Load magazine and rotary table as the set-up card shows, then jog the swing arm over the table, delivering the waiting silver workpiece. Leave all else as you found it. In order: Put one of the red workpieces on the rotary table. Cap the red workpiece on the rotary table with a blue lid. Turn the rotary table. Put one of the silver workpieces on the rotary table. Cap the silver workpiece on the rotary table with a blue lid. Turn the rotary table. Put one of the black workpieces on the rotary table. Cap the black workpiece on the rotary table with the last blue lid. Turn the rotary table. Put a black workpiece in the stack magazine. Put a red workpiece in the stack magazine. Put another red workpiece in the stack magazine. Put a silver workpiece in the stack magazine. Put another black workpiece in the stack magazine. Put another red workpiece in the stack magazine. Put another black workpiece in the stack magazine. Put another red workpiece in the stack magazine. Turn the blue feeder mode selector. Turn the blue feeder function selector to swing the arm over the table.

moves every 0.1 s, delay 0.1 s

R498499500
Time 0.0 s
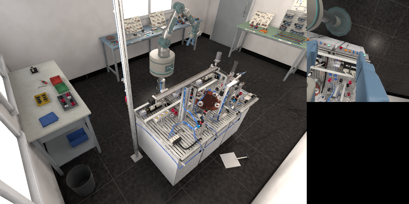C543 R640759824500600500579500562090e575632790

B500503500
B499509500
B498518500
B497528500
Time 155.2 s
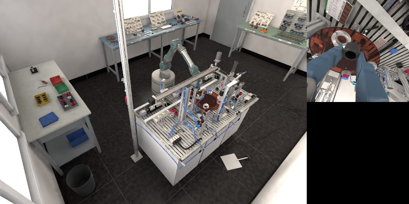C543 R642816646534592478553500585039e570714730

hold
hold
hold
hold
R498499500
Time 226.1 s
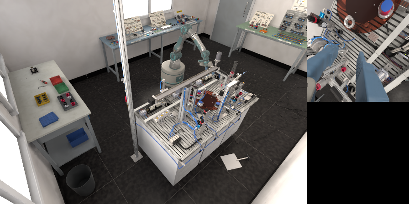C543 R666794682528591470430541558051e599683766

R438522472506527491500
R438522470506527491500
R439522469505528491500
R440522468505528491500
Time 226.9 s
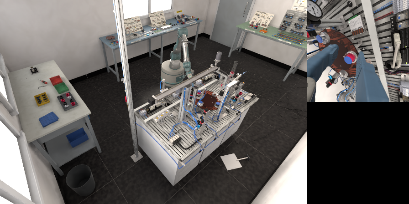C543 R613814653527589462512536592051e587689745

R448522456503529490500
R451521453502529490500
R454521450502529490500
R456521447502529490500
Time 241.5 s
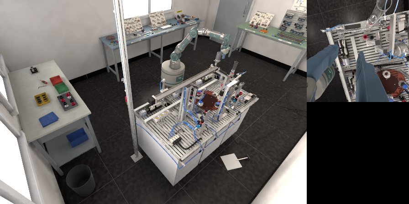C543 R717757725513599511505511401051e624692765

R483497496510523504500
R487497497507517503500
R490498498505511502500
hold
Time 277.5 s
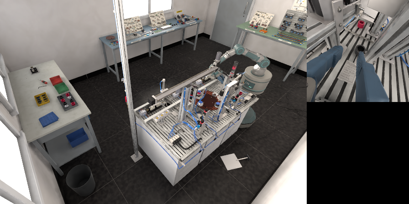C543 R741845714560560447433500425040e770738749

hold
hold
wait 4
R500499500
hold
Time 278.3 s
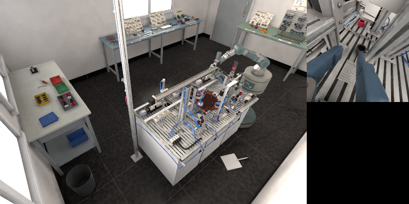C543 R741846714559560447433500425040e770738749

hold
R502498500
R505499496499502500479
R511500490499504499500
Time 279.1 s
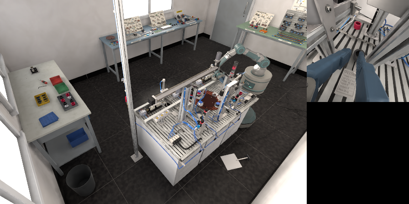C543 R747847708556557440427500432019e771735748

R510500489500501500500
R509500489
R508500491
R507501493
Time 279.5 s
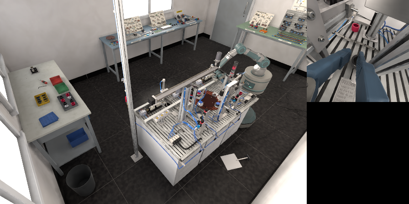C543 R751848704555557439426500433019e772733745

R506502495
R504504497
R502505499
R501505500
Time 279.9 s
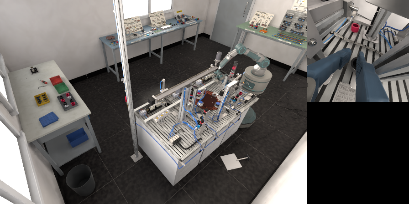C543 R752850702555557439426500433019e772734744

R502504501500497500500
R503502504500494500500
R504500505500491500500
R506499506500490501500
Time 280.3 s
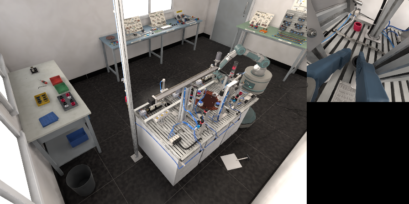C543 R753851704560557444432500427019e770737743

R506500506500490501500
R505499507501491501500
R504499507501492501500
R505499506501492501500
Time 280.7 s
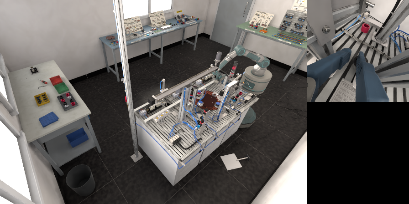C543 R754851706566558453442500418019e770738741

R505499504501494500500
R503499502500497500500
R501499501
hold
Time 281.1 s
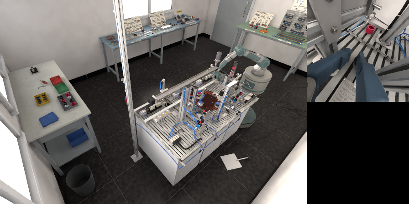C543 R755851708569559457447500415019e770738741

hold
R500499502501498501500
R498499505501497501500
R497499506501497501500
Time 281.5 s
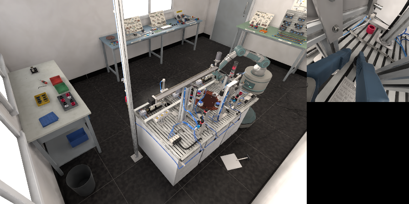C543 R755851709569560459449500414019e770738740

R497500507501497501500
R496499506501498502500
R495499506
R494499507
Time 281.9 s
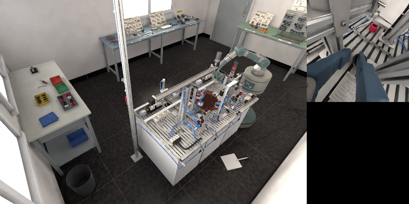C543 R752852712569561462452500412019e770739741

R494499507501501501500
R494499507501501502500
R494498507500501502500
R494499508500502501500
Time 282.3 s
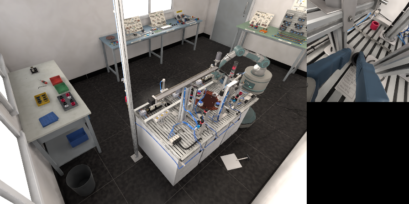C543 R749852715568563461451500413019e769740743

R494499508501502501500
R495499507501502501500
R495498506501502501500
R497496505
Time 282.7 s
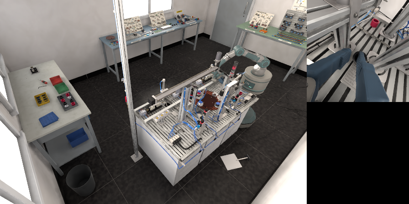C543 R746851718566564460448500415019e769740746

R498492502500501501500
R497488499501502502500
R493485498502503503531
R486486497503504505500
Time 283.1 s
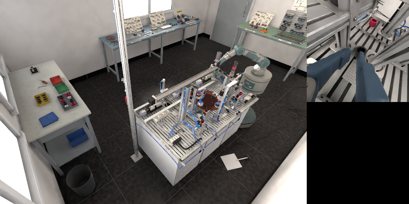C543 R744847718563566459445500416019e770737746

R481487497504505506500
R481491498504505506500
R483495500504505506500
R491497501
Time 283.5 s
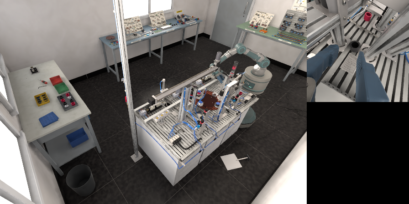C543 R735844717554574459439500420050e772733746

R498498500
hold
hold
R506501498497503498496
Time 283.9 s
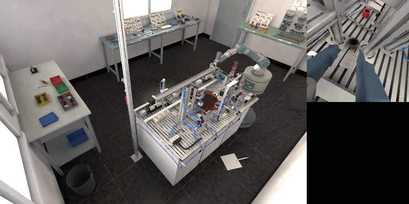C543 R734844717553574458438500421050e772733746

R510502496494507495500
R512503495492509493500
R512504493491509493500
R513504492491508493500
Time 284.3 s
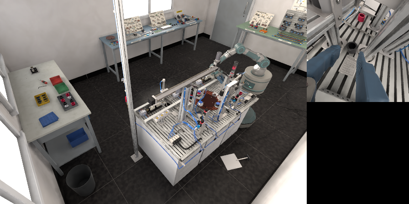C543 R738846715554564445430498429046e771736750

R513504492492507494500
R512506491495505496500
R511507490
R510508489499501500500
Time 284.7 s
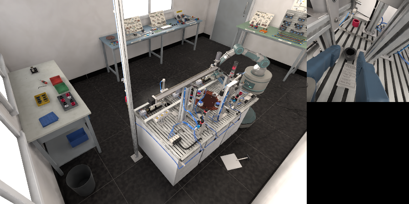C543 R743849711553556436425497434046e770738751

R509507491
R506503495
hold
hold
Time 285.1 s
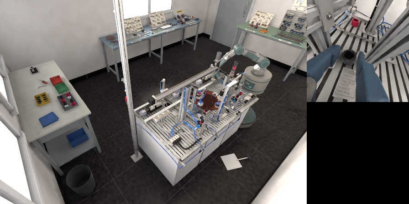C543 R745851709553556436424497435046e769739750

R501499500
hold
R503500498
R504501497
R504502496
R504502497
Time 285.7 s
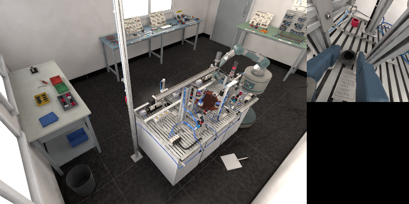C543 R746852708553556436424497435046e769739749

R504502497
R504502497
R504502496
R504502496
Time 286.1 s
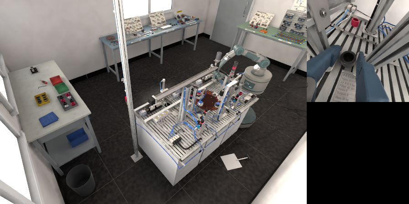C543 R747853706553556436424497435046e769739748

R504501496
R504501497
R503500498
hold
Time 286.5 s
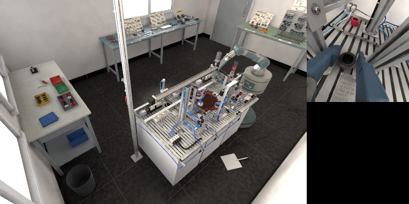C543 R749854705553556436424497435046e769740747

hold
R501499500501500500482
hold
R502499500500500500500
hold
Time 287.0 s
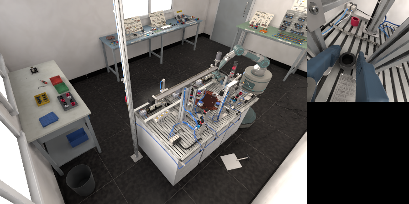C543 R749854705553556436424497435038e769739747

hold
hold
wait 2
R498493503
R494486507
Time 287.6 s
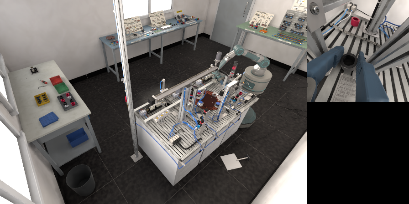C543 R749854705553556436424497435037e769739748

R489483513
R484482517500498500500
R479478519500495500500
R478471519500494500500
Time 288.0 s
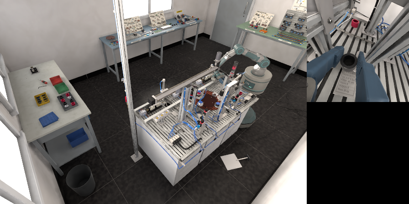C543 R742847711554556437426497433037e770738751

R485456515500496500500
R493441511
R499433507501500500500
R501431505501501499500
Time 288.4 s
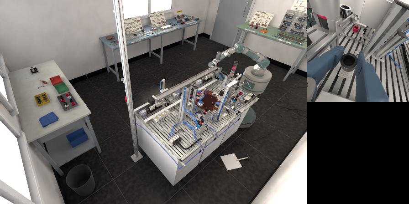C543 R736826718556557440429497430037e775728753

R501431504500502499500
R501431504500502499500
R504430503500503498500
R508430500500504498500
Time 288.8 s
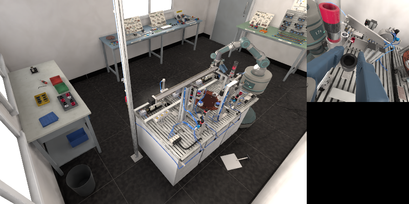C543 R736797719555557439426499432037e786713753

R513431497501505498500
R518434494501506498500
R529441487501509498500
R539451480502512497500
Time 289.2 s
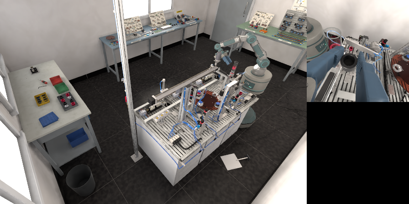C543 R741768718551557436421502439037e803698752

R543467476502512496500
R540482477501510496500
R531491482500508497500
R521495488500505498500
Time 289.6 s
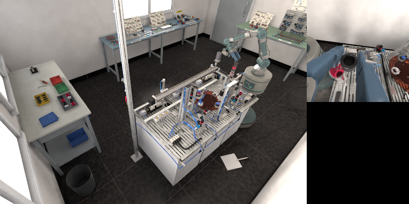C543 R759755708542557429412507454037e823686750

R511498494
R504499498
R501499500500500500500
hold
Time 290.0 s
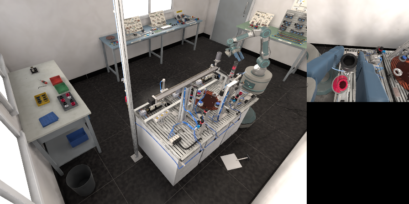C543 R762755706541556428410509456037e826685749

R502499501
R501503509
R499508517
R497511522
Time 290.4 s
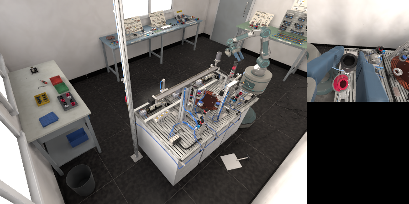C543 R762756709540556428410508457037e824686751

R497513522
R499514516
R500513508
R501510503
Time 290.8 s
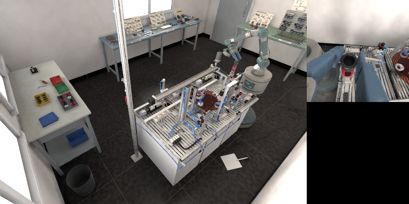C543 R760762717540556427410509457037e821688753

R502508501
R502506500
R502504500
hold
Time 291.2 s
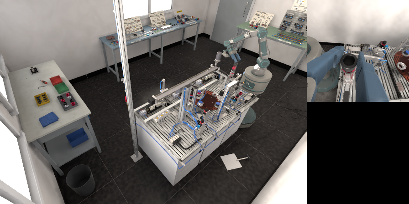C543 R760766717541556428410509457037e819688753

R501499500
hold
hold
R502499499500500500510
hold
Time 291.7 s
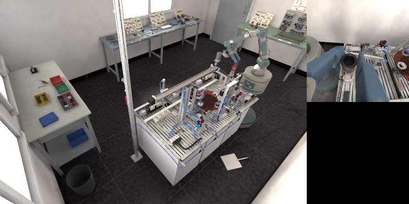C543 R760766717540556428410509457038e819688753

hold
R501499500
hold
hold
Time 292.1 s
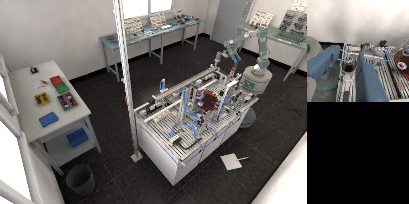C543 R760766717541556428410509457047e819688753

R502499500
R502497500
R501490499500500500497
R501482498501500500503
R504480496508498498500
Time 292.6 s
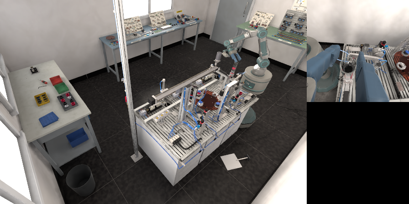C543 R760763717541556428410509457044e821688753

R509482493516496497500
R512483490523494496500
R515483489528492496500
R516485489530491498500
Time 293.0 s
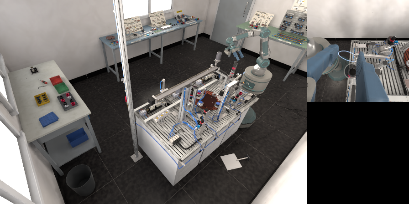C543 R764756713549573453415529455050e825686746

R516486489530490500500
R516488488529488503500
R515491487528486506500
R516494486526485510500
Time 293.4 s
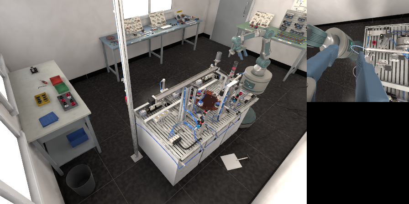C543 R770751708550587499421545457050e829685737

R516498485524483512500
R516504484521481514500
R514511483518479515500
R514517484515478516500
